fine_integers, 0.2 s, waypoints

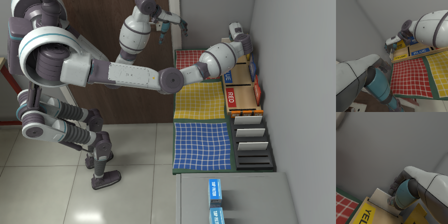R 1009 -58 89, 25 50 -83, 36 75 56, 9, tips 21 43 153, 30 73 155, 6 73 154. L 654 -28 202, 0 0 -100, -100 0 0, 119, tips 21 14 152, 30 -130 154, 6 -130 154. Base. Camera 192 -1179 1125, 20 59 -78, 91 -41 -8
100852,-5812,8931,6421,28081,8623,913,2144,4348,15286,2964,7263,15485,612,7339,15440,65419,-2820,20232,22216,-22208,-7,11900,2141,1357,15192,2991,-12963,15359,580,-13016,15447,0,0,0

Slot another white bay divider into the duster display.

100851,-5812,9931,6416,28086,8622,895,2129,4365,15284,2966,7277,15419,610,7351,15429,65429,-2805,20222,22216,-22208,-8,11900,2141,1357,15192,2991,-12963,15359,580,-13016,15447,0,0,0
